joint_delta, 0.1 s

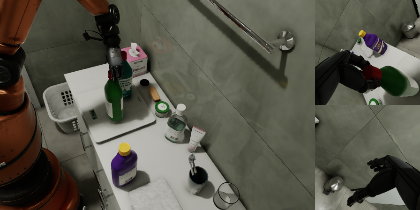R joints -33 48 0 87 -64 38 77, 553 95 329, 0 0 -100, 100 0 0, 81, tips 13 -10 103, 18 89 104, 3 90 105, -11 90 102. L joints 78 4 -30 121 51 62 -143, 42 510 299, 0 0 -100, -100 0 0, 28, tips 13 -14 105, 17 -55 106, 3 -53 106, -10 -47 103. Torso joints 295. Camera 725 357 974, -57 30 -77, 35 93 10

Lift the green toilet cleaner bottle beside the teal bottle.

L552513455496479558435485t502476494i499515495m500509496r500500500
